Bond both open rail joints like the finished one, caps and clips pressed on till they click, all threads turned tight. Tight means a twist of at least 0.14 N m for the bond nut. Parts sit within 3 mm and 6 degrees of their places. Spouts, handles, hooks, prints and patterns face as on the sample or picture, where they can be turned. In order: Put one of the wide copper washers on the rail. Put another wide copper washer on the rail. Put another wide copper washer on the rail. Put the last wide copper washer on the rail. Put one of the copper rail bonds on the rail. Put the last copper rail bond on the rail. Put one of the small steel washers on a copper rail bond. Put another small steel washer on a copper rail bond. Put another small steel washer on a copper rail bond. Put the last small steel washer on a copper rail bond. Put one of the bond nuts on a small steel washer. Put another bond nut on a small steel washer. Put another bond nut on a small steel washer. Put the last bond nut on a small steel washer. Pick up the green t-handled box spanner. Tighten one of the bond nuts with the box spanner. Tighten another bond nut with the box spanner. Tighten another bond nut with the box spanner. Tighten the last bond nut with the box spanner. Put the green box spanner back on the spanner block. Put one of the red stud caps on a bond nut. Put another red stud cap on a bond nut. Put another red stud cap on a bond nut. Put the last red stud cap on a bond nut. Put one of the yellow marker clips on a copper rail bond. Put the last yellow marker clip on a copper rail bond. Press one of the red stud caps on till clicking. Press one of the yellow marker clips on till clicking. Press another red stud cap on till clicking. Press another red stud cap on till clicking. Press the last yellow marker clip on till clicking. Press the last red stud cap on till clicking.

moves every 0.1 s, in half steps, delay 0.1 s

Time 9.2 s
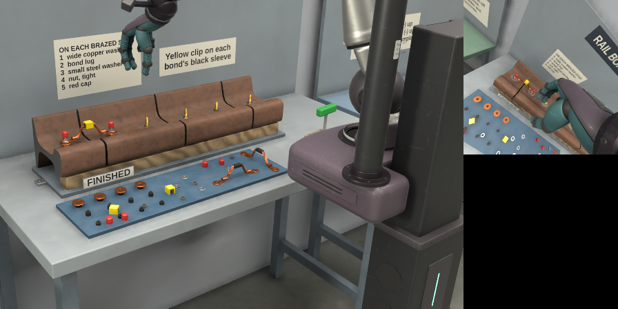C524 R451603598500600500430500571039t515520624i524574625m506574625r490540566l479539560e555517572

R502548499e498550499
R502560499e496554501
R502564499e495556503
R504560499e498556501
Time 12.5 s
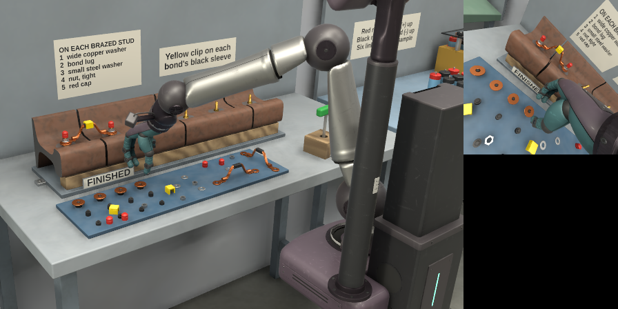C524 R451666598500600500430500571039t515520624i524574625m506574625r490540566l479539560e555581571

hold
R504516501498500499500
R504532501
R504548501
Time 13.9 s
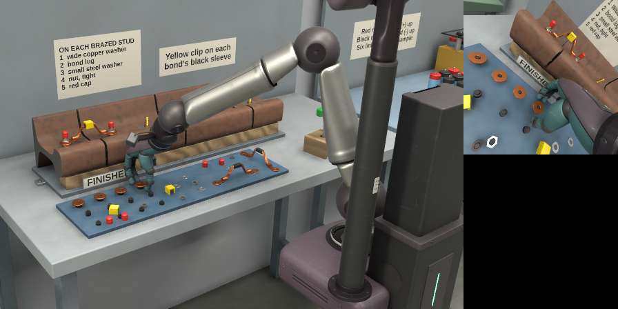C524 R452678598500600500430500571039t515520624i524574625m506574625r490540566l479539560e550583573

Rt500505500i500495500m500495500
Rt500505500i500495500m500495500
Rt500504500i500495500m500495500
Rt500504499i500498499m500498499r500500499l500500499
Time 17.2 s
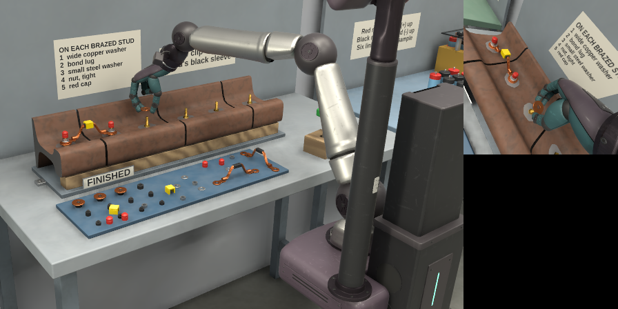C524 R450648651501600499408501539023t515528624i524566625m506565625r490541561l478540555e554593602

Ri499497500
hold
Rm500499500
hold
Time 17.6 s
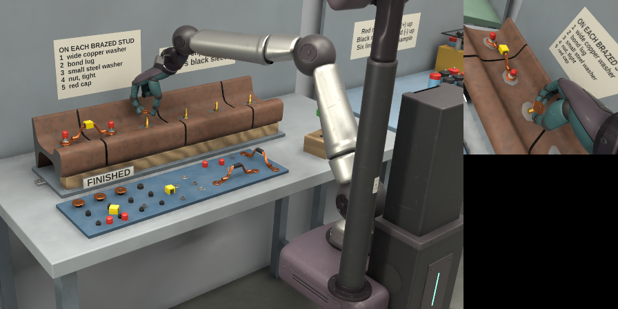C524 R450650652500600500408500539023t515527624i523566625m506565625r490541561l478540555e554594603

hold
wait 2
R501498498
hold
hold
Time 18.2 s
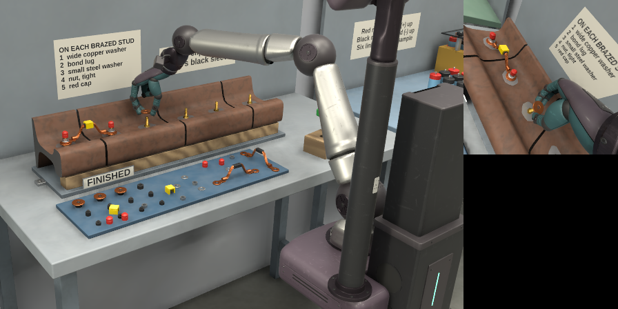C524 R449650652500600500408500539023t515528624i523566626m506565625r490541561l478540555e554594603

hold
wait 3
R506506500500498500500
R509514498
R509522498
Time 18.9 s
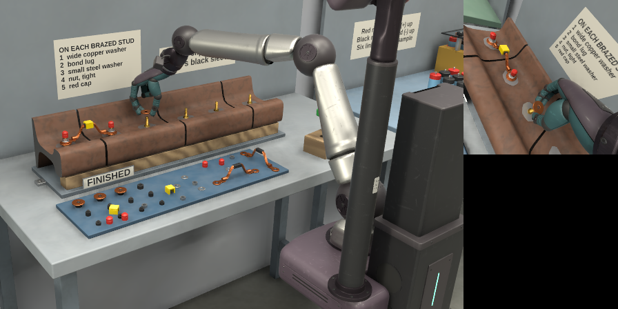C524 R449650652500600500408500538023t515528624i523566626m506565625r490541561l478540555e554594603

R505526497
R503526497
R502526499
R502522499
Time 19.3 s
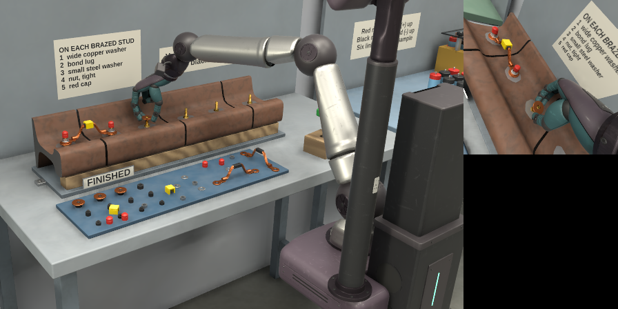C524 R450655652500600500407500538023t515528624i523566626m506565625r490541561l478540555e555594603

R502518501
R502512499
hold
hold
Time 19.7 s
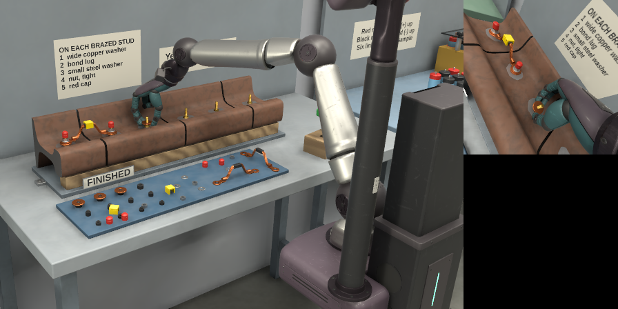C524 R450658652500600500407500538023t515528624i523566626m506565625r490541561l478540555e555594604

hold
Rt500503499i500498499
Rt500501500i500499500m500499500
Rt500499500i500501500m500501500
Rt500497500i500503500m500503500
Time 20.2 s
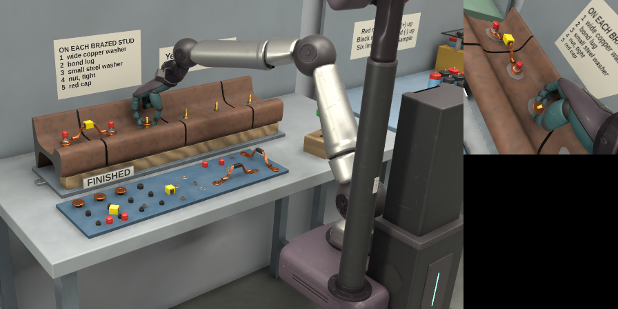C524 R450658652500600500407500538023t515527624i523566625m506565625r490541561l478540555e555594604

Rt500495500i500505500m500506500
Rt500493500i500507500m500508500r500500502l500500502
Rt500495500r500499503
Rm500503500
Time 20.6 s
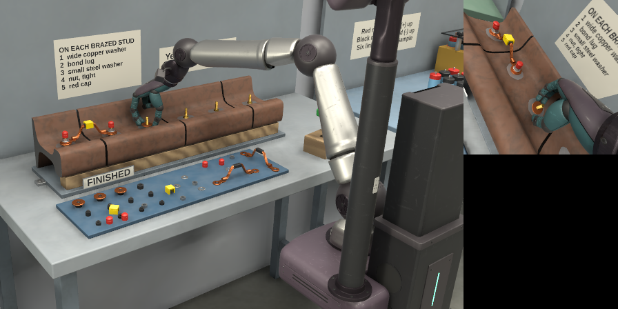C524 R450658651500600500407500538034t515522624i523571626m506571625r490541561l478540555e555594604

Rr500500502l500500502
Rr500500502
Rr500500502
Ri500499500r500500502l500499501
Rl501499501
Rl501499501
hold
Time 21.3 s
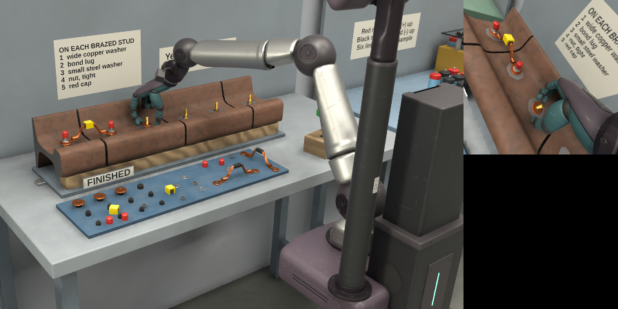C524 R450658652500600500407500538039t515520624i523573626m506574625r490540566l479539559e555594604

hold
R504478501
R502458499
R500438484
R498434464
R493440429
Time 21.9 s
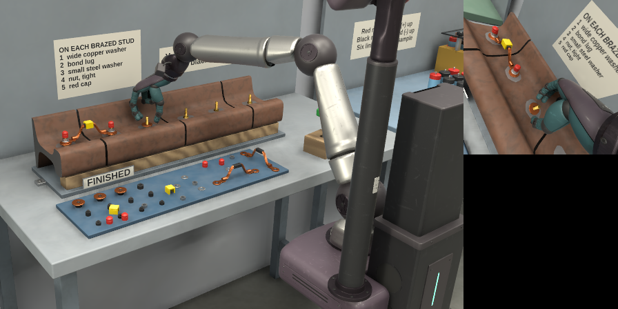C524 R450653651500600500407500538039t515520624i523573626m506574625r490540566l479539559e555593603

R488454401
R486470380
R484484371
R483496368
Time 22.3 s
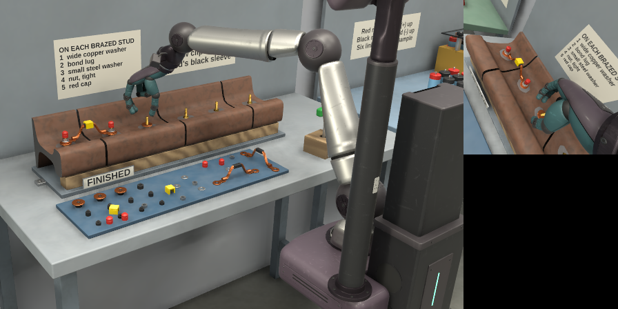C524 R448645637500600500407500538039t515520624i523573626m506574625r490540566l479539559e556588594

R483506367
R483516368
R485528369
R487542376
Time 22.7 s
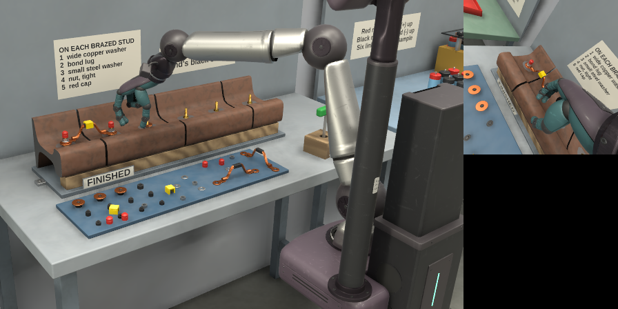C524 R445645615500600500407500538039t515520624i523573626m506574625r490540566l479539559e556584584

R487554382
R488572401e481500480
R491584423
R495580451
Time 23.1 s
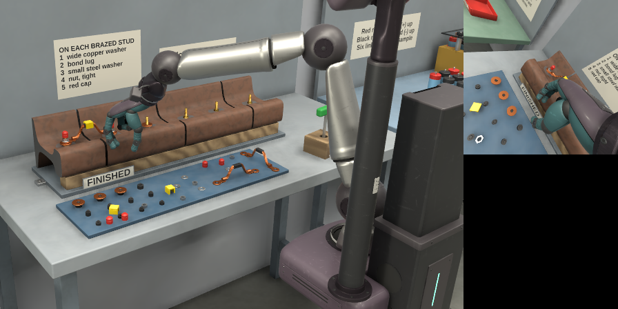C524 R442654595500600500408500538039t515520624i523573626m506574625r490540566l479539559e555582578

R501566475
R503540490
hold
R502504499
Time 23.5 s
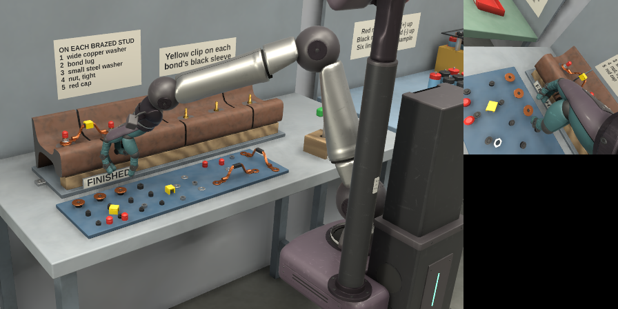C524 R441666589500600500407500538039t515520624i523573626m506574625r490540566l479539559e551583577

hold
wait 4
R501498502
hold
hold
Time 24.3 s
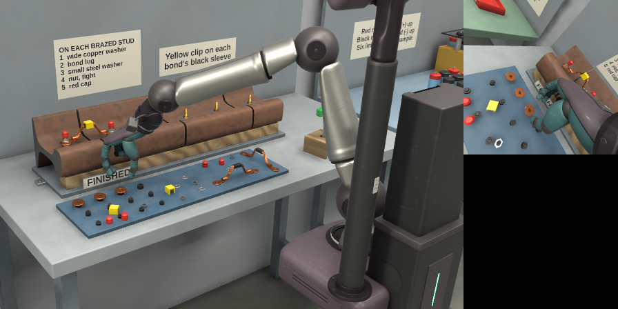C524 R441667589500600500407500538039t515520624i523573626m506574625r490540566l479539559e551583577

hold
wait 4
R502514499
R502530499
R501546498501500502500
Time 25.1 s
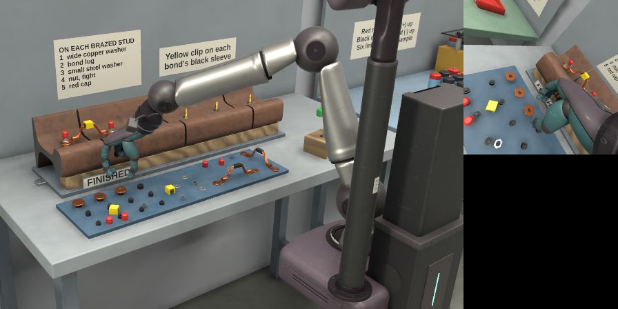C524 R441668589500600500407500538039t515520624i523573626m506574625r490540566l479539559e550584578

R501550498
R501546498
R502534499
R502520501
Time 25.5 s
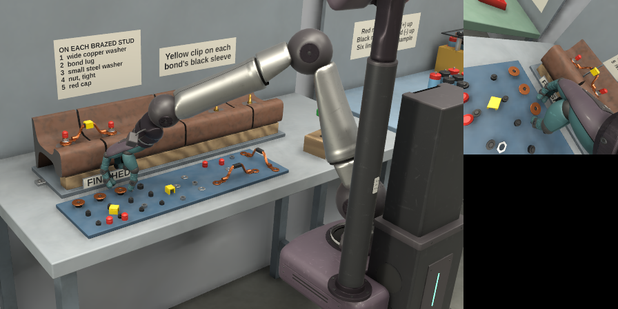C524 R441676589499600500407499538039t515520624i523573626m506574625r490540566l479539559e547585577

hold
hold
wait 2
Rt500510500i500494500m500495500
hold
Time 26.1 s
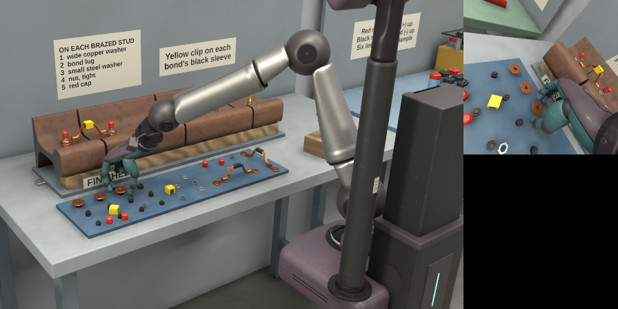C524 R440678589499600500407499538039t515520624i523573626m506574625r490540566l479539559e546585577

Rt500504500i500494500m500495500
Rt500503500i500495500m500495500
Rt500501499i500498499m500499499
Rt501505499m500499499r500500498l500500498
